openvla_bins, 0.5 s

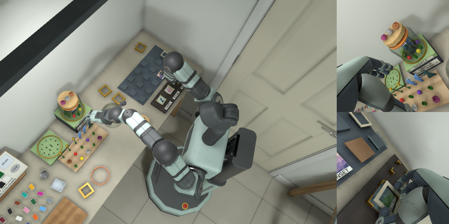R 55 -205 1731, -14 39 91, 55 -73 40, 26, tips 13 13 91, 14 66 91, 5 37 54, -8 36 48. L -328 40 1314, -14 39 91, 95 31 1, 81, tips 13 10 103, 18 -89 104, 3 -89 105, -11 -90 102. Base. Camera 1526, 14 -39 -91

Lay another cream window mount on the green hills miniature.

127 131 135 129 130 127 34 128 128 128 128 128 128 128 128 128 128 128 128 128 128 128 128 128 128 255 128 128 128 128 128 128 128 128 128 128 128 128 128 128 128
